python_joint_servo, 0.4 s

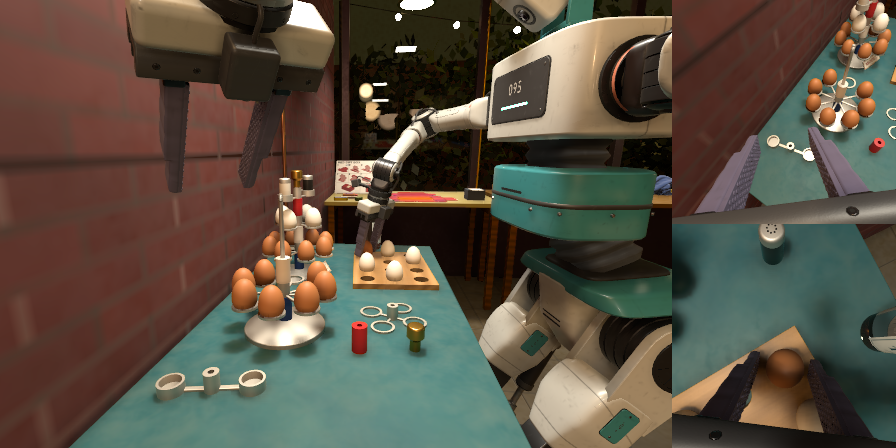R joints 90 68 -121 119 -123 66 105, 396 -359 32, 19 -18 -97, -67 -74 0, 59. L joints 87 61 -72 66 -62 76 -53, 608 347 316, 38 -60 -71, -84 -54 0, 59. Torso joints 292. Base. Camera 483 698 339, 1 -98 -21, -100 0 -1
right.servo_j([1.567, 1.183, -2.120, 2.084, -2.150, 1.153, 1.835])
right.gripper.move(0.059)
left.servo_j([1.520, 1.064, -1.259, 1.156, -1.078, 1.324, -0.933])
left.gripper.move(0.059)
torso.move(0.292)
base.move(0.000, 0.000, 0.000)

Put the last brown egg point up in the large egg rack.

right.servo_j([1.567, 1.182, -2.119, 2.083, -2.149, 1.153, 1.834])
right.gripper.move(0.040)
